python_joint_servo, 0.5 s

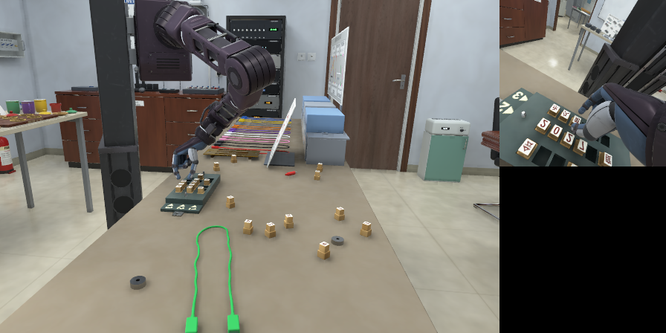R joints 51 64 -122 137 -114 65 109, 62 -211 52, -12 -25 -96, -89 46 -1, 10, tips 13 23 104, 13 56 105, 6 37 60, -8 34 53, -19 33 47. Torso joints 751. Base. Camera -68 -1168 359, 31 91 -28, 95 -32 1
arm.servo_j([0.887, 1.109, -2.132, 2.395, -1.990, 1.129, 1.907])
arm.gripper.move(0.010)
arm.move_thumb(0.013, 0.023, 0.104)
arm.move_index(0.013, 0.056, 0.105)
arm.move_middle(0.006, 0.037, 0.060)
arm.move_ring(-0.008, 0.034, 0.053)
arm.move_little(-0.019, 0.033, 0.047)
torso.move(0.751)
base.move(0.000, 0.000, 0.000)

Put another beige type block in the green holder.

arm.servo_j([1.042, 1.625, -1.992, 2.210, -1.408, 0.932, 1.337])
arm.gripper.move(0.011)
arm.move_index(0.012, 0.055, 0.105)
arm.move_middle(0.006, 0.037, 0.063)
arm.move_ring(-0.008, 0.034, 0.055)
arm.move_little(-0.018, 0.033, 0.049)
